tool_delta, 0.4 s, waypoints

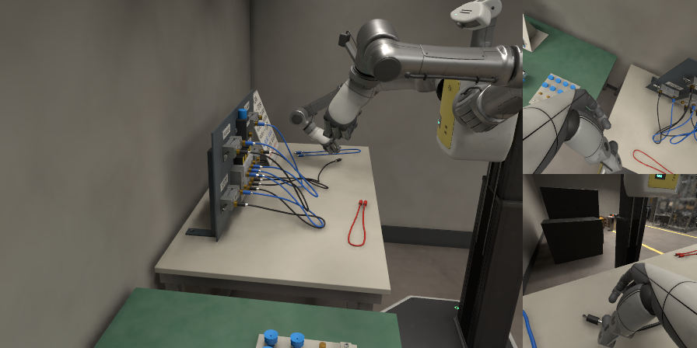R 334 699 2031, 44 83 34, 61 0 -79, 12, tips 16 31 122, 18 71 124, 6 47 80, -11 44 72. L 192 296 1035, 25 66 70, 67 -64 37, 12, tips 16 -31 122, 18 -71 124, 7 -47 80, -11 -43 71. Base. Camera 759, 0 37 93, 100 0 0

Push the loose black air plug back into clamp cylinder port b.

R498500506500500501499t500500500i500499500m500500500r500500500 L500500500500500500501t500500500i500500500m500499500r500500500 B500500500
